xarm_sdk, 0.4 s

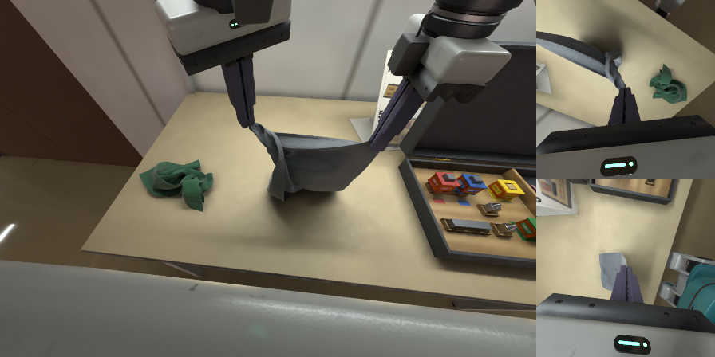R 408 -171 1038, 0 0 -100, -100 0 0, 2. L 413 75 1070, 20 2 -98, -57 81 -11, 2. Base. Head 6 54. Camera 142 7 1268, 58 6 -81, 10 -100 0
right.set_servo_cartesian([408.0, -170.9, 1037.9, -179.8, -0.2, -90.1])
right.set_gripper_position(16)
left.set_servo_cartesian([412.8, 74.8, 1070.3, -173.8, 10.0, -143.6])
left.set_gripper_position(12)
base.move(0.0, 0.0, 0.0)
head.move(5.7, 54.4)

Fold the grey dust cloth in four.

right.set_servo_cartesian([401.5, -170.5, 1002.1, -180.4, 0.2, -90.1])
right.set_gripper_position(0)
left.set_servo_cartesian([398.7, 73.6, 1039.3, -174.5, 13.1, -154.6])
left.set_gripper_position(0)
base.move(-0.1, -0.1, 0.0)
